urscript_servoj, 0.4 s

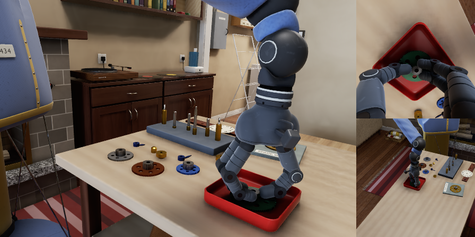R joints 113 29 -131 73 -71 28 -64, 920 -350 12, -6 -2 -100, -97 -25 7, 12, tips 0 -20 159, 15 12 160, -15 18 161. Torso joints 512. Camera 845 -823 278, -15 95 -26, 98 17 4
servoj([1.9671, 0.5137, -2.2911, 1.2741, -1.2363, 0.4960, -1.1194])
rq_move(234)
set_thumb([0.000, -0.020, 0.159])
set_index([0.015, 0.012, 0.160])
set_middle([-0.015, 0.018, 0.161])
set_torso([0.512])

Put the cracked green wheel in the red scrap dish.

servoj([1.9669, 0.5149, -2.2912, 1.2760, -1.2344, 0.4944, -1.1178])
rq_move(201)
set_thumb([0.000, -0.030, 0.159])
set_index([0.015, 0.025, 0.160])
set_middle([-0.015, 0.026, 0.160])
